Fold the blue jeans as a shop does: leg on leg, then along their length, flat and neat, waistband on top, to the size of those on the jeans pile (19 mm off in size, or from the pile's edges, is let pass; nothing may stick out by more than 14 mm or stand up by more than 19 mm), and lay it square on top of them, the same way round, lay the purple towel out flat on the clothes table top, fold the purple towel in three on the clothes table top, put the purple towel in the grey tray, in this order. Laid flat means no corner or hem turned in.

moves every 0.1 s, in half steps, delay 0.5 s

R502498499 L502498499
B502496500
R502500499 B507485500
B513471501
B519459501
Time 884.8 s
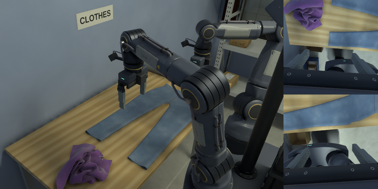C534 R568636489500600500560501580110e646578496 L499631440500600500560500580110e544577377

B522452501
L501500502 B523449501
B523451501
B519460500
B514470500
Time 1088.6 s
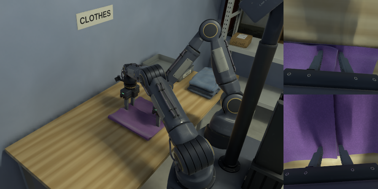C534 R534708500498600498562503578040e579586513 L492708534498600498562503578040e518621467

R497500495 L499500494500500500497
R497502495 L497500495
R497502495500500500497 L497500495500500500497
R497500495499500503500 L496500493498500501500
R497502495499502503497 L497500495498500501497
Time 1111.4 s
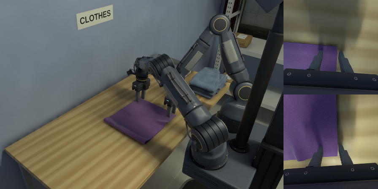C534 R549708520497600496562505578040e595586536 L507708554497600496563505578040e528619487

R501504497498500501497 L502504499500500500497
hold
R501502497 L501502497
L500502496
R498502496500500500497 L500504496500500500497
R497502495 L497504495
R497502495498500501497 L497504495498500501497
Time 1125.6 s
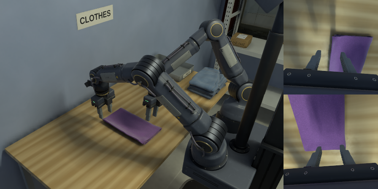C534 R520688488492599490562513578047e584589522 L465689492506600508563490577050e512599438

R467512546496500505500 L552508471506500495500
R471512540 L546510476504500495500
R476512528497500504500e486522525 L536510483504500495500
R486514516 L525512492
R493516508499500503500 L515512499504500498500
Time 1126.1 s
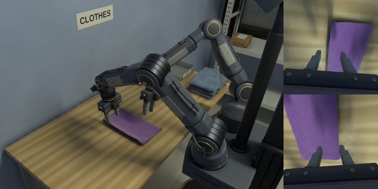C534 R515690501489598485561519577044e585591530 L475691486510599513562484577050e516594430

R495516503 L512516501
R496518502 L508516503
R497518499 L506518504
R497516499 L506516504
R498516496 L505516502
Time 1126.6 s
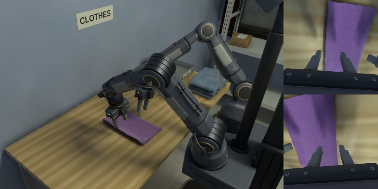C534 R508694509486597483561522576044e581596537 L485694482513598517561478576050e519591424

R498514496 L505514502
hold
R502500499 L503500501
hold
hold
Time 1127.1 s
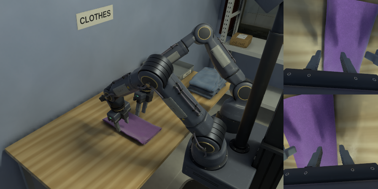C534 R506699509486597483561523576044e578599537 L486699482514597518561477576050e518592425

R502504499 L503504501
R501508497 L504508503
R501514497 L504512503
R501516497 L506514504
R501516497497502499500 L506516504
R499514498 L505514504498500501500
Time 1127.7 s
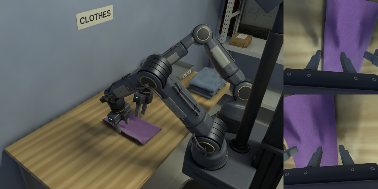C534 R506701508485597483561523576044e577600536 L486701483514597518561477576050e517593426

R499514498500500500500 L504512503
R501512497 L504510503500498500500
hold
L503500501
hold
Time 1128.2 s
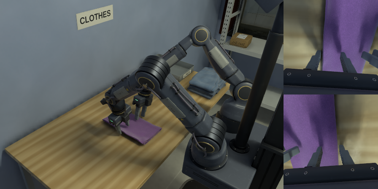C534 R506704507486597482561523576044e575601536 L487705484514597518561477576050e515595427

hold
R502500499
R502502499 L503500501
R502502499 L503502501
R502502499 L503502501
R502502499 L503502501
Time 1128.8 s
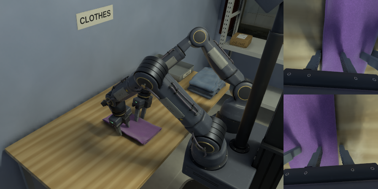C534 R505707507486597482561523576043e574603536 L487707484514597517561478576050e514596429

R502504499 L503502501
L503502501
R502502499
hold
hold
R502502499500500500497 L503502501500500500497
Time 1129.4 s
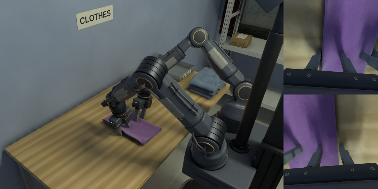C534 R505707507486597482561523576043e573603536 L487708484514598517561478576050e514596429

L503502501501502497500
hold
R501504497 L504502503
R500504496 L506502504500500500497
R500502496498500501497 L506502504
L506502504500500500497
R500502496500500500497 L507502505
R498502496 L507500505502500499497
R498502496498498501497
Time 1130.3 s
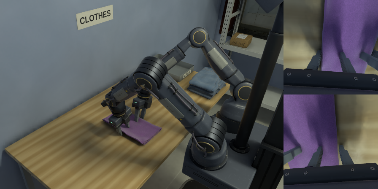C534 R505707507486597483561522576041e573603535 L487708484515597517561478576047e514596429

L505500504502500499497
R501502497496500502497 L505502504
R500502496496500505500 L504500503504500498497
R498500496496500505497 L505500504505502497500
R498502496496500505500 L505500504504500495497
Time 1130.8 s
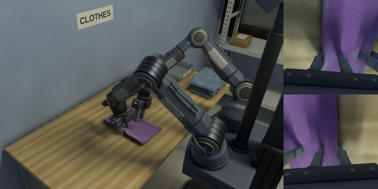C534 R505708506486597482561523576035e573603535 L488708485514597517561478576038e514596430

R500502496495500503497 L505500504504500495500
R500500496494500505500 L506500504506500495497
R501502497492500506497 L506500504508500494500
R499502498492500506500 L506500504508500494497
R501502497492500506497 L507502505510500493500
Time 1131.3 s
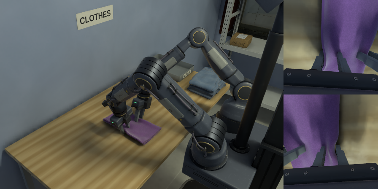C534 R504707505483596479560527575026e573604537 L489708486516597520561475575032e513597429

R498502496488500508500 L506500504512500492497
R498500496487500509497 L506500504512500489500
R497502495490500507500 L505500504511500490497
R500502496496500505497
R501502497 L502502504504500498497
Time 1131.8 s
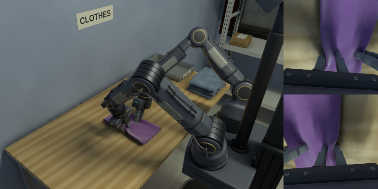C534 R503707504479594473559534574021e574605541 L490708487521595525559467574024e511598426

R502500499498500501497 L501500502
L502500499500500500497
R502502499500500500497
L503500501501500502497
R503502501
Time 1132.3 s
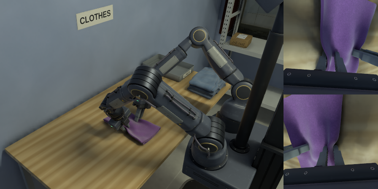C534 R503707504473590466557543570014e576606546 L490707487527590533556457571019e509601422

L502500499500500500497
hold
hold
R503496501 L501494502
R502488499501500502500 L501486502
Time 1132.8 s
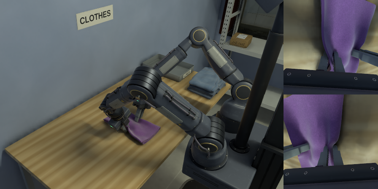C534 R503707504473590466556544570011e576607546 L490708488527590534556456570013e509601422

R502480499499500503500 L501478502502500499500
R503474501499500503497 L501474502504500498497
R503472501497500504500 L501472502
R500470500 L504470503502500499500
R499468503496500502500 L502468504504500498500
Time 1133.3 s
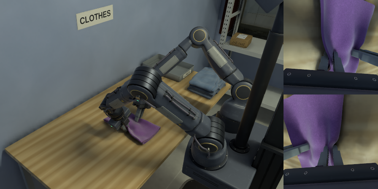C534 R503707504473590466556544570011e576606546 L490707488528590534556456570011e509601422

R498466501495500503500 L500466504505500497500
R500466504 L501464506504500495500
R498466505497500504500 L502464508503498496500
R498468505496498505500 L500468509504498498496
R499468507 L500470509504500498500
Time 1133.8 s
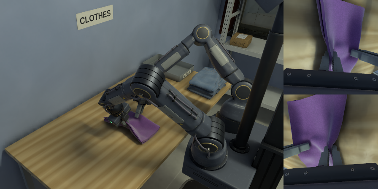C534 R503700504471589464555546569008e580604547 L490700489529589536556454569008e511599420

R499472507496500502500 L499474507504500498500
R499484503 L502482504
R501496502498500501496
hold
L503500501502500499505
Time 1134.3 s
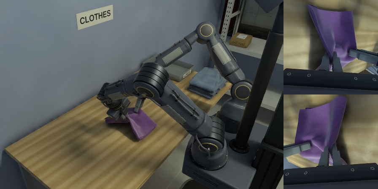C534 R502691505469586461553550568008e584601549 L490691490531587539554450568006e514596418

R502498499500500500503
hold
L502498499500500500500
L502498499500500500505
R502494504 L502492504500500500497
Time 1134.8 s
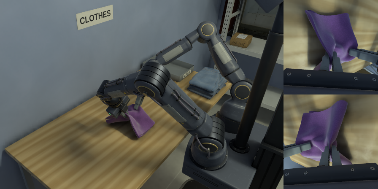C534 R501689506468586459553552567006e586601550 L490689491531586540553449568006e515595418

R500482509500500500497 L500482509
R497470515 L498470514
R496462518 L496462518
R495460521502498499508 L496460522498498501500
R493458526502498499510 L496458527
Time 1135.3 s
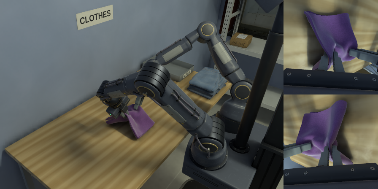C534 R501689506468586459553552567008e585601550 L490689491532586540553449567012e515596418

R492460529 L495462530
R491466534502500499500 L493468535499500503500
R489472539502500499497 L492472540
R491480543 L491478543
R491482548500498500500 L492480545
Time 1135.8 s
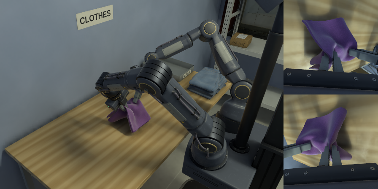C534 R500680510469586460553551568006e588599550 L488680496531586540553449568009e516594419

R490480550500498500497 L492480549500498500500
R490482550 L491480552
R490484555502500499497 L491484556
R489486557 L491486556
R490486559 L489486557
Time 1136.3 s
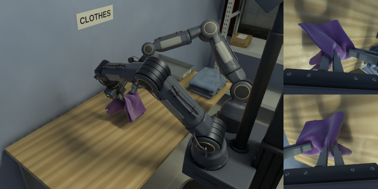C534 R496673520470587460553550568014e589599552 L485673506530587539553450569009e515594425

R489488562500498500500 L488486560501498502500
R490490559 L491490561
R491492556 L492492558
R491492556 L493494556498500501500
R491494552 L493494551
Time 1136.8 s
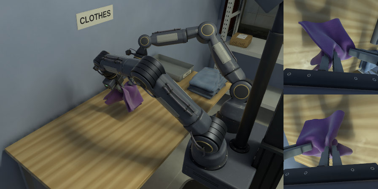C534 R493668535470587461553549569007e588603555 L482669520530587539553451569009e512599436

R493496548 L494496550
R495498543503498501500 L494496546
R494498541 L494498541501498502500
R496498531 L495498530
hold
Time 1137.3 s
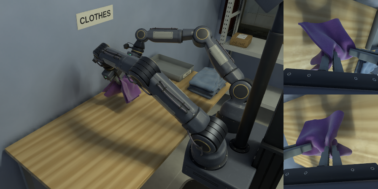C534 R489666551471587460552549570007e584609558 L479667536529587539552452570009e509606450

L501498502
hold
hold
R502498499
hold
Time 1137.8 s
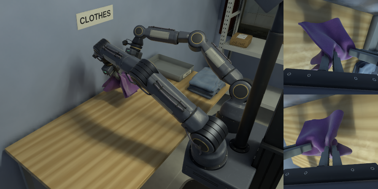C534 R487666562471587461551549571007e579616559 L477666547528588539552452570009e509614462

L501498497
L500498496
hold
hold
hold
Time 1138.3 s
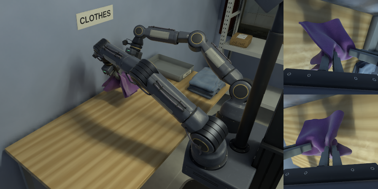C534 R487666562471587461551549571007e579616559 L477666547528588539552452570009e509614462

hold
hold
hold
hold
hold
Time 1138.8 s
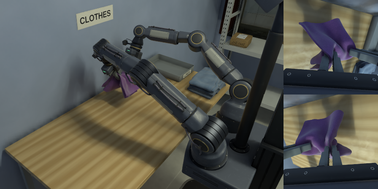C534 R487666562471587461551549571007e579616559 L476666547528588539552452570009e509614462

hold
hold
R504498498500500500497 L504498498500500500497
L504498498500500500508
hold
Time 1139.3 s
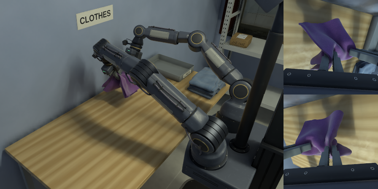C534 R487666562471587461551549571007e579616559 L476666547528588539552452570009e509614462

L502498499500500500497
L502500499500500500497
hold
R502498499500500500508
L501498497
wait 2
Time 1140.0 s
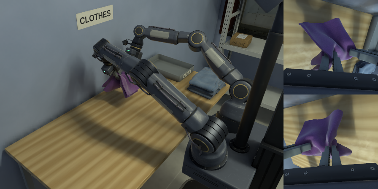C534 R488666562471587461552549571005e579616559 L477666547528588539552452570008e509614462

hold
hold
hold
hold
R501498497
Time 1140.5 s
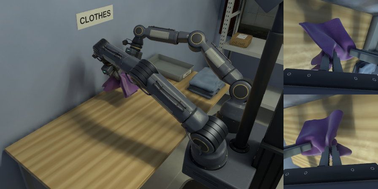C534 R488666562471587461552549571006e579616559 L476666547528588539552452570007e509614462

R500498496
hold
hold
hold
hold
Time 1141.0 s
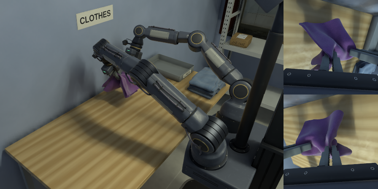C534 R488666562471587461552549571006e579616559 L476666547528588539552452570007e509614462

hold
B500495500
B500487500
B500479500
B500471500
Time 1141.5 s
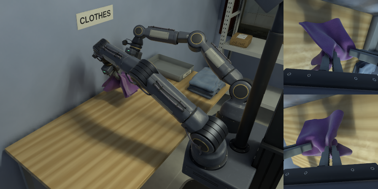C534 R487666561471587461552549571006e579616559 L476666547528588539552452570007e509614462

B500463500
B500455500
B500449500
B499444500
B499439500
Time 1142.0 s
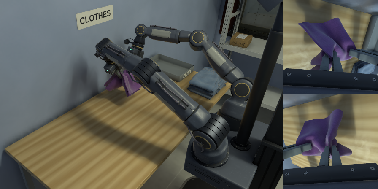C534 R491666566471587461552548571006e582616563 L480666552529588539552452570007e512614466

B500435500
B500431500
B500428500
B500429499
B500427500
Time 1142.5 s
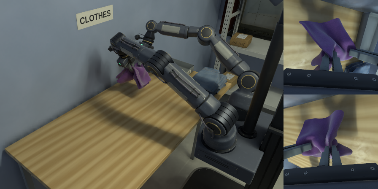C534 R507666588471587461552549571006e596616583 L496666573529588539552452570007e527614486

B499429500
B499431500
B500433499
B500437500
B500444500
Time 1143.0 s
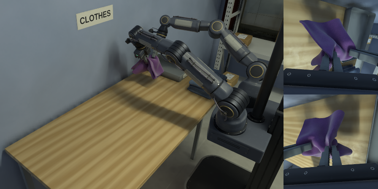C534 R529666618471587461552549571006e618616612 L518666603528588539552452570007e548614516

B500450500
B500456500
B499463500
B500471500
B500478500
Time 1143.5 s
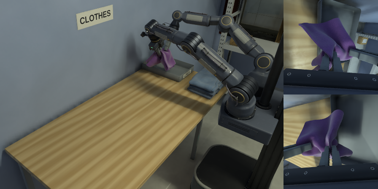C534 R550666647471587461552549570006e640616641 L539666632528588539552452570007e570614545

R501500497 L501498497 B500487500
hold
hold
hold
hold
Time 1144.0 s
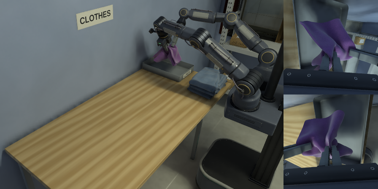C534 R562666663471587461552549570006e653616659 L552666649528588539552452570007e583614563

hold
hold
hold
hold
hold
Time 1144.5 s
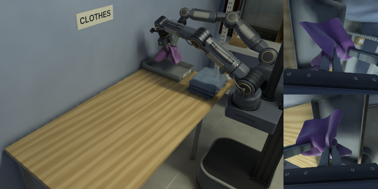C534 R564666665471587461552549571006e655616662 L553666650528588539552452570007e585614566

hold
hold
hold
hold
hold
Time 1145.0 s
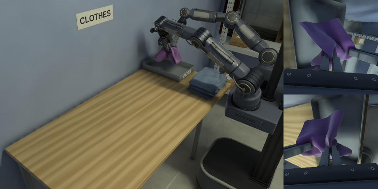C534 R564666665471587461552549570006e655616662 L553666650529588539552452570007e585614566

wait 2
R506498495502500504500 L506498495502500504500
R511500490505502504500 L509500491505502504500
R514500488506502508500 L511500487505502506500
R514502488506502508500 L513502486506502508500
R516504487507502510500 L516504487507502510500
R519506484507502510500 L516506487508502512500
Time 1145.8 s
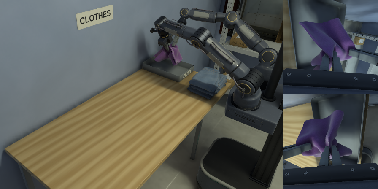C534 R564666665471587461552549570006e655616662 L553666650529588539552452570007e585614566

R520510483508504512500 L515510486510502511500
R519512484510504511500 L516512483510504511500
R517512485510502511500 L517514485508504512500
R517514485508502512500 L515514486508502512500
R518520486508502512500 L515518486508502512500
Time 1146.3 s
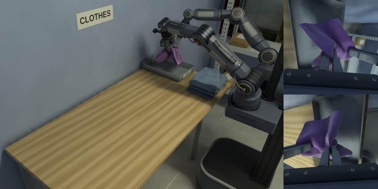C534 R566667662465587466550548572006e663609663 L556667648524587543556452567007e587607558

R516524487510502511500 L515522486510504511500
R514526488510502511500 L514526488510504511500
R511524490507502510500 L511526490507502510500
R509524491505500506500 L509522491506502508500
R507520492505500506500 L507520492505502506500
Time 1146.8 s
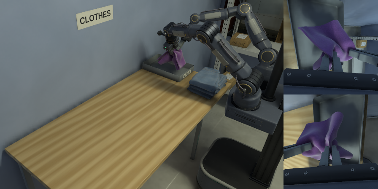C534 R571671658455585474547547575006e673601663 L559671644516585549563453562007e589601549

R506510495
L504502498
hold
hold
hold
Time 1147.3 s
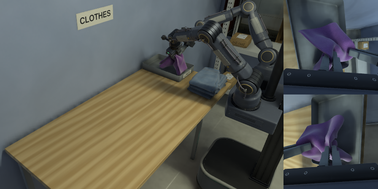C534 R574678655447583481544546577006e677598663 L562678641509583555568454557007e589599544

hold
hold
hold
hold
hold
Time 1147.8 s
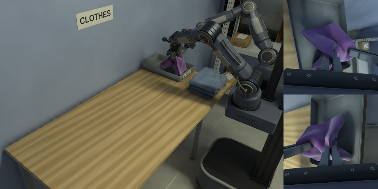C534 R575679655446582482543546578006e677598662 L563679641508582556569454556007e589599543

R508496494 L508496494
R514494488 L513494491
R518494486 L516492487
R516496487 L516494487
R512494489 L514496488
R512496489 L513496491
R509500491 L510498493501500502500
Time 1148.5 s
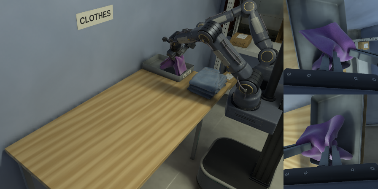C534 R575679654446582482543546578006e678598662 L564679640508582556569454556007e589598543

R504504495503500501500 L504502495
R501512497504500503500 L501512497502500504500
R497518499505500504500 L497520499503500505500
R495516503505500504500 L495518503505500506500
R490512507505498506500 L489512505505500506500
